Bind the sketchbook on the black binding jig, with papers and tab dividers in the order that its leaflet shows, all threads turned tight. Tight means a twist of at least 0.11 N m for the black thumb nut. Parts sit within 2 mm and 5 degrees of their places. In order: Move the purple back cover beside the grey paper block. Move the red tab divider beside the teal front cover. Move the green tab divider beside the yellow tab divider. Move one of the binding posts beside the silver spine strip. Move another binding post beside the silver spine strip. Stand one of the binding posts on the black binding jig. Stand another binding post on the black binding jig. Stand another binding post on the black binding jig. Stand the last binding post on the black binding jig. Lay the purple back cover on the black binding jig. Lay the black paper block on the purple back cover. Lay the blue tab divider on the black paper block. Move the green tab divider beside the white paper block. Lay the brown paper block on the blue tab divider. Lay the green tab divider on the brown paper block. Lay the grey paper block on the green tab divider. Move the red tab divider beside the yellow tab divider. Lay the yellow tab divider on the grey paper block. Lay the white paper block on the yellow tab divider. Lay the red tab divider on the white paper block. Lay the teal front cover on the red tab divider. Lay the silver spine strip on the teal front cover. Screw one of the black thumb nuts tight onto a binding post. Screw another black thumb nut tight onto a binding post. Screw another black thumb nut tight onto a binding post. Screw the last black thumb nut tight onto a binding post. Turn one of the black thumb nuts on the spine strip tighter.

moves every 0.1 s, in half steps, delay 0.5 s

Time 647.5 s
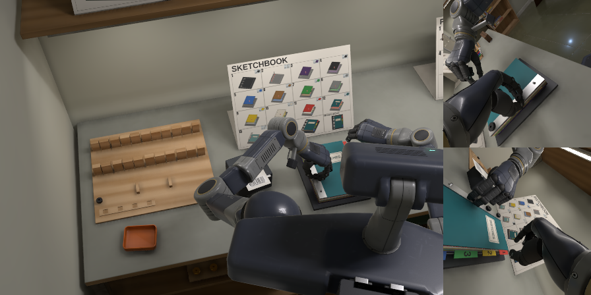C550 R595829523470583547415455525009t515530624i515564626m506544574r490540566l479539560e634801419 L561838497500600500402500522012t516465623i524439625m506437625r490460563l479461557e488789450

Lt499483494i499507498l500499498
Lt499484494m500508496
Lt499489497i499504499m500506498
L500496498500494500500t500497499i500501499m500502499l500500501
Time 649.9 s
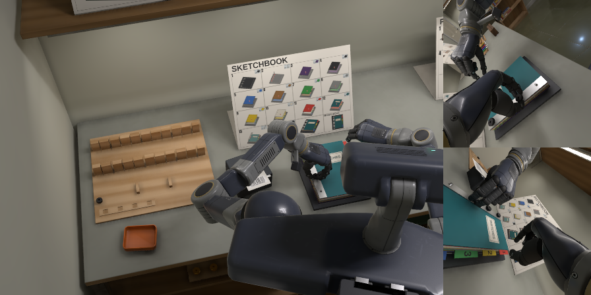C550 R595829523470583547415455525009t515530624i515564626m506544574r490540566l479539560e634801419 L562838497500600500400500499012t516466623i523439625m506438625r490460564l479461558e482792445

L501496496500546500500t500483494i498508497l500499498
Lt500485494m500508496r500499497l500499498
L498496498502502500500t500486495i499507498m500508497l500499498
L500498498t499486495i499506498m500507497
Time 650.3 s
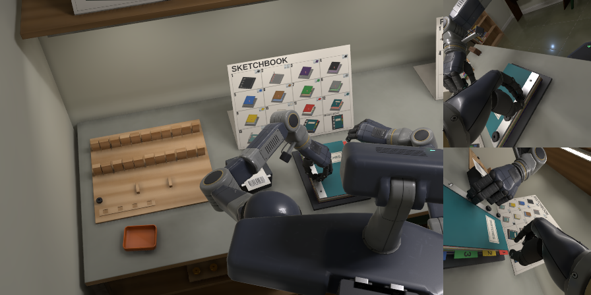C550 R595829523470583547415455525009t515530624i515564626m506544574r490540566l479539560e634801419 L562838498500600500412500547011t516465624i524440625m506439625r490460560l479461555e492786454

Lr499499499l500499499
L500498498500498500500t500492498i499504499m500505498
L500498498500492500500t500499500i500501500m500501500r500500501l500500501
L499498496500474500500t500501500i500499500m500499500r501501501l500501501
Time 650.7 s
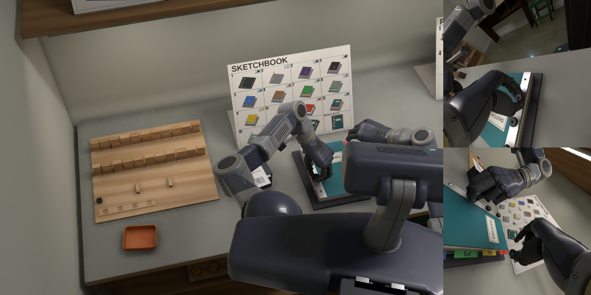C550 R595829523470583547415455525009t515530624i515564626m506544574r490540566l479539560e634801419 L562838498500600500423500564012t516466624i523440625m506439625r491459557l479460552e497782458

L499496496500442500500t500502500i500497500m500497500
L499498496500418500500t501502500i500497500e439536450
L499500496500408500500
L501500496500420498500
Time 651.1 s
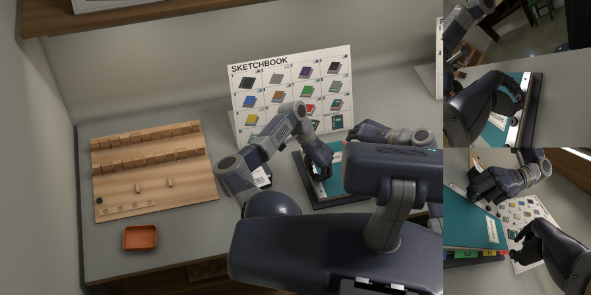C550 R595829523470583547415454525009t515530624i515564626m506544574r490540566l479539560e634801419 L562838498500600500421500562013t516467624i524439625m506438625r490459557l478459551e496782457

L502498498500458498500
L502498498500488500500
hold
Lt500501500r500500501l501500501
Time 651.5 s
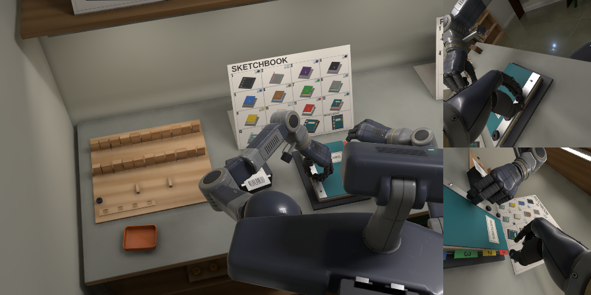C550 R595829523470583547415454525009t515530624i515564626m506544574r490540566l479539560e634801419 L561838498499600500401499511019t516469624i524436625m507435625r491460558l478460552e484790447

Lt499496500i500505500m500505500r499500508l501501507
L501498496500502500500r499500508
L500500498500504500500t499499500i500501500m500501500
L500500498500506500500t501490496i499503498m499504497r500500501l500500501
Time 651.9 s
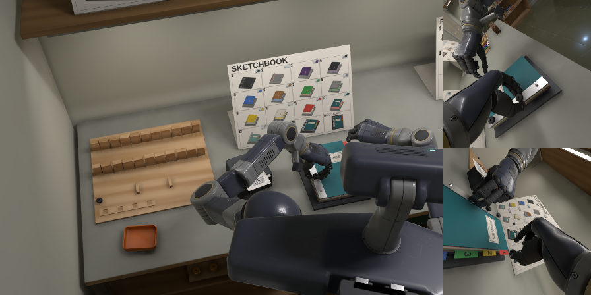C550 R595829523470583547415454525009t515530624i515564626m506544574r490540566l479539560e634801419 L562838498500600500400500492019t516469624i524436625m507435625r491460558l478460552e482792444

L498500498500508500500t502480492i498508496m499509495r500500497l500500498
L498498498500512500500t502476490i498511495m499511494
L500498498502528500500t502475489i498513495m500513494r500500497l501500497
L500498498502556502500t502476490i498512496r500500497
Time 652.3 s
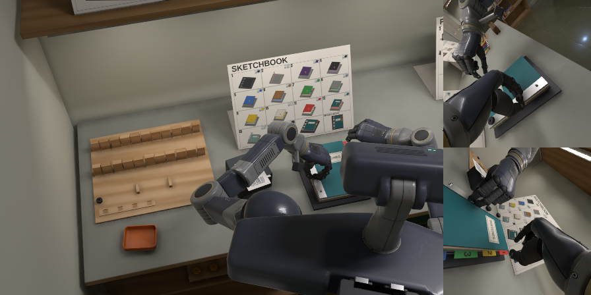C550 R595829523470583547415455525009t515530624i515564626m506544574r490540566l479539560e634801419 L562838497500600500400500493015t516468625i524439626m507438626r490460565l479461559e482792444

L500496500500578502500t501484494i498508497m500509496l501499498e551458559
L502498500498586500500r500500497l500500498
L502496498500572500500t500482493i498509497m500510496l500500498
L503496496500538500500m500509496r500499497l500500498
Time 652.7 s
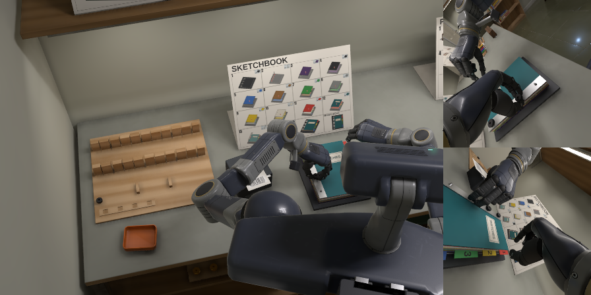C550 R595829523470583547415455525009t515530624i515564626m506544574r490540566l479539560e634801419 L561838497500600500400500506011t516465623i524440624m506438624r490460563l479461557e483791446

L501496496500512500500t500483494i499508498m500509497l500499498
hold
Lt499484494i499508497r499499498l500499499
Lm500508496l500499499
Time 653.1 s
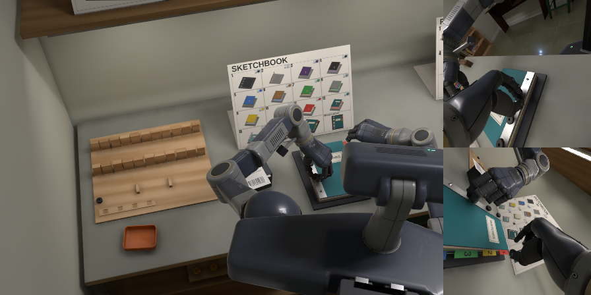C550 R595829523470583547415455525009t515530624i515564626m506544574r490540566l479539560e634801419 L562838498500600500420500560011t517465623i523440624m506438624r490460559l479461554e495783457

Lt499485495i499507498r500499499
Lt499486495r500498499l500499499
Lm500508497
hold
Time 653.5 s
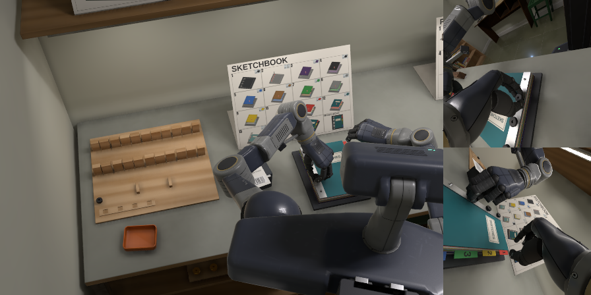C550 R595829523470583547415455525009t515530624i515564626m506544574r490540566l479539560e634801419 L562838498500600500423500564011t516465623i524440625m506438625r490459557l479460552e497782458

hold
L502498498500494500500t500491497i499504498m500505498
L502496498500482500500t500499500i500501500m500501500e487502494
L500496498502452500500t500501500i500499500m500499500
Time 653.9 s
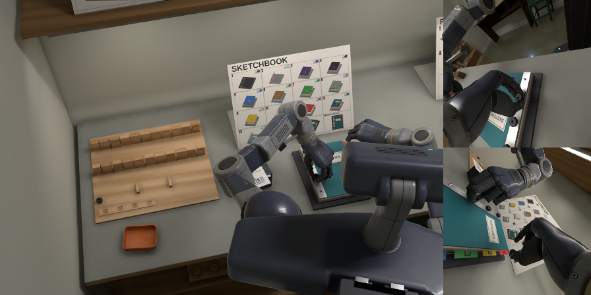C550 R595829523470583547415455525009t515530624i515564626m506544574r490540566l479539560e634801419 L562838498500600500423500564011t516466623i524440625m506438625r490457556l478458551e497782458

L499496496502424500500t500502500i500497500m500497500
L499498496500410500500e436538443
L498500498500412498500t501501500
L500500498500446498500i500499500m500500499r500500501
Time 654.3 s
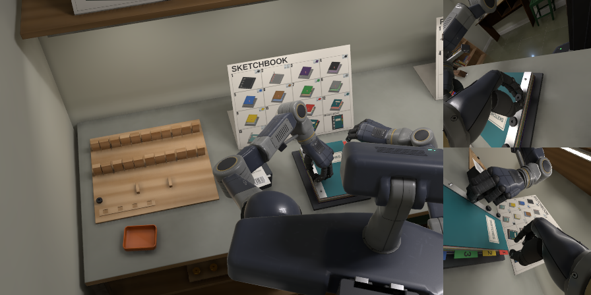C550 R595829523470583547415454525009t515530624i515564626m506544574r490540566l479539560e634801419 L562838498500600500419500559013t515466624i524440625m506438625r490457556l478458551e495783457

L503498496500482498500t500501500i500499500m500501500r500501502l500501501
Lt500501500
Lt500502500i500499500m500500501l500501501
Lm500499500r500503504l501501505
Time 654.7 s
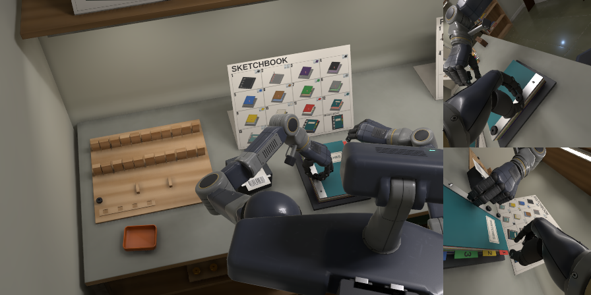C550 R595829523470583547415454525009t515530624i515564626m506544574r490540566l479539560e634801419 L561838498499600500400499501018t515468624i524437625m506435625r490457556l478458551e482791446

Lt500502501r500502507l501502505
L498500498i500499501l500501503
L498500498500500502500r500500504l501501503
Lr500500502
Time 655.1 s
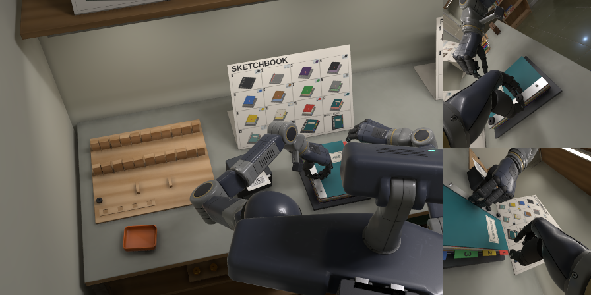C550 R595829523470583547415454525009t515530624i515564626m506544574r490540566l479539560e634801419 L562838498500600500400500492019t516470624i524436625m506436625r490458557l478459552e481792444

Lr500500502l501500502
Ll500500502
hold
Lt500494500i500506500m500504501
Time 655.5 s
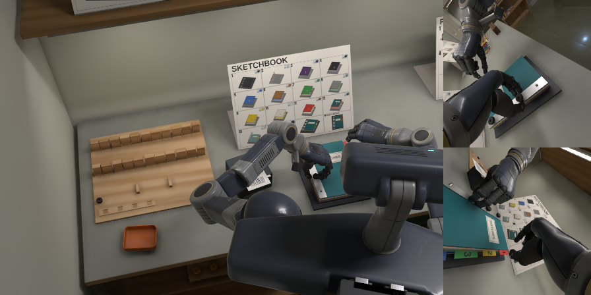C550 R595829523470583547415455525009t515530624i515564626m506544574r490540566l479539560e634801419 L561838497500600500400500493022t515472625i524434626m506435625r490460564l478461557e481792444

hold
L500498498500502500500m500505500
L500500498500506500500t500496499i499503499m500502499
L500500498500510500500t501490496i499505497m500504497r500500497l500499498
L500500498500514500500t501488495i498506497m500505497l501500497
L500498498500532500500t500490497i499505498m500504498r500500497l501499497
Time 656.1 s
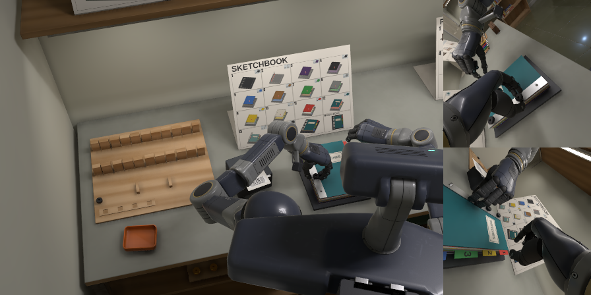C550 R595829523470583547415455525009t515530624i515564626m506544574r490540566l479539560e634801419 L561838497500600500400500493018t515469625i524437626m506436626r490460566l479461560e481792444

L500498498500562500500t501486495i498507498m500507497r500500497l501499497e536468544
L500498498500580500500t501478491i498512496m500511495r500500497
L500498500500586500500t501477491i498513496r500500497l500500498
L502496498500568500500m500511495r500500497l500500498
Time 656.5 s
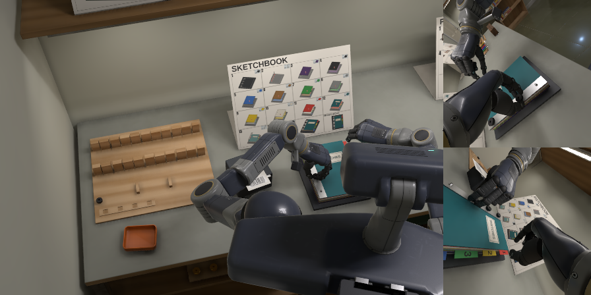C550 R595829523470583547415454525009t515530624i515564626m506544574r490540566l479539560e634801419 L562838498500600500400500498013t516466624i524439625m506438625r490460565l478461559e482791445

L501496496500532500500l500500498
Lt498479491m500509496r500499497l500499498
Lt497481493i498511496m500507497l500499498
Lt496483493i498510496
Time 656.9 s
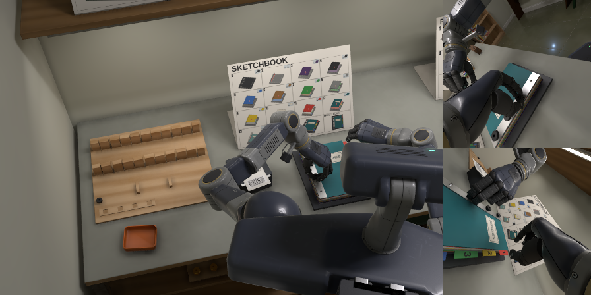C550 R595829523470583547415455525009t515530624i515564626m506544574r490540566l479539560e634801419 L561838498500600500410500544011t517465623i523439625m506438625r490460561l479460555e493784456

Lt498491497i499505498m500504498
Lt501500500i500500501m500501500r500501501l500501501
Lt500501500i500499500m500499500
Lt500502500i500498500m500497500
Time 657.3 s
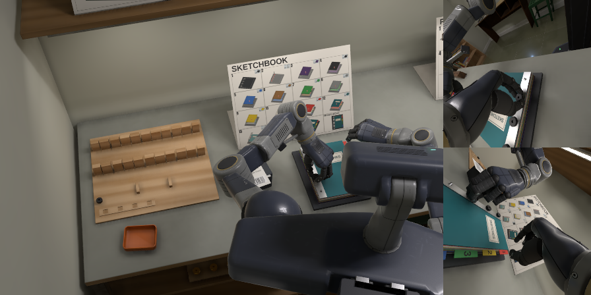C550 R595829523470583547415455525009t515530624i515564626m506544574r490540566l479539560e634801419 L562838498500600500423500563010t519465624i524440625m506439624r490459558l479459553e497782458

L500498498t499503499i500496499m500496499
Lt500502500i500497500m500497500
hold
Lt498502500i500499500r500500503l501501503
Lt497502500r500500504l501501504
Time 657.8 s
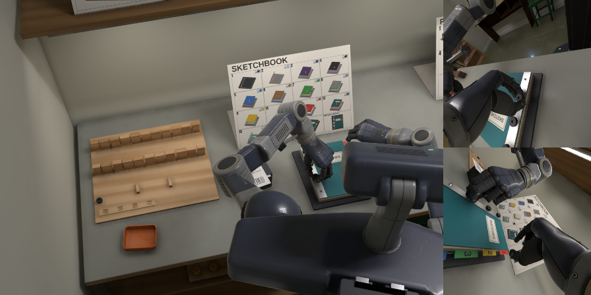C550 R595829523470583547415454525009t515530624i515564626m506544574r490540566l479539560e634801419 L562838498500600500423500563014t519467624i524438626m506438625r490460558l478460553e497782458

Lr500501503l500500503
Lr500500502l500500502
Lr500500502l500500502
Lt499501500r500500502l501501502
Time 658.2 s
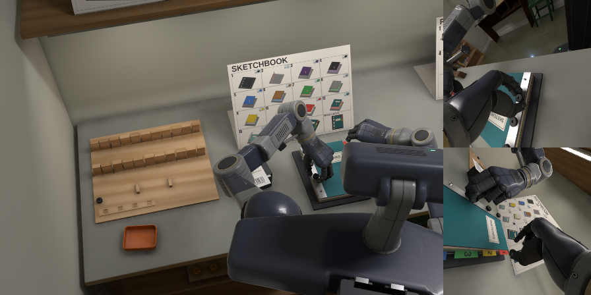C550 R595829523470583547415454525009t515530624i515564626m506544574r490540566l479539560e634801419 L562838498500600500423500563020t519470624i524435625m506434625r490460559l478460553e497782458

Lr500500502l500500502
Ll500500502
Lr500499501
Lr500499501
L500498498502498500500t500499500i499501500
L500500498502492500500t500494499i499503499m500502499r499499499l500500498
